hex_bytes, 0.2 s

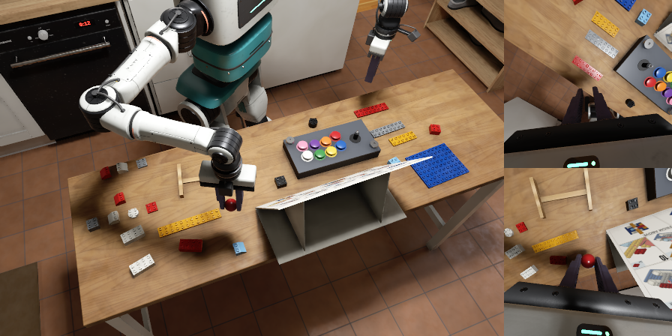R -62 892 479, -1 100 0, 99 1 -12, 33. L 395 895 972, 0 100 0, -44 0 -90, 24. Base. Camera 1046, -1 83 55, 100 1 0

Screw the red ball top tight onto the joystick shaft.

7FA7FB809800800800D1D800800800800800800D087EE7FF849
